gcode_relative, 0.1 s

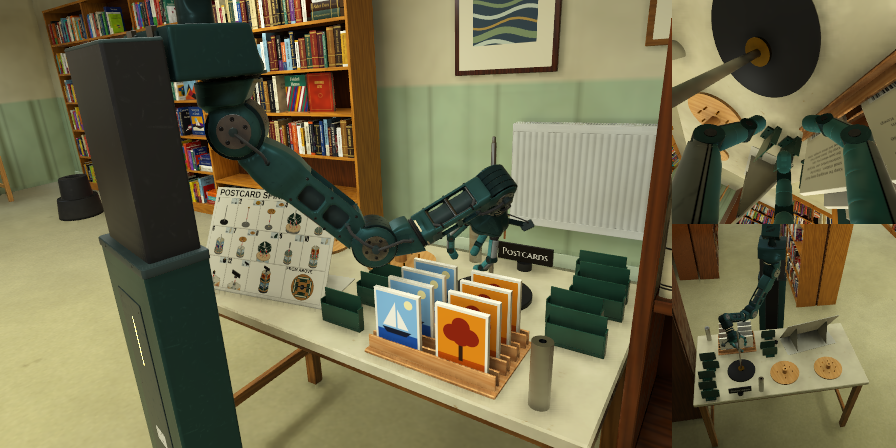R 532 -187 861, 0 40 -92, -97 -23 -10, 50, tips 0 -33 153, 29 17 153, -28 16 152. Base. Camera -364 -830 1333, 59 74 -32, 77 -64 -8

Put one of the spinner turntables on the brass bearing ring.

G91 G1 X-6.9 Y24.5 Z8.5 A-2.1 B0.3 C2.4 S50.0
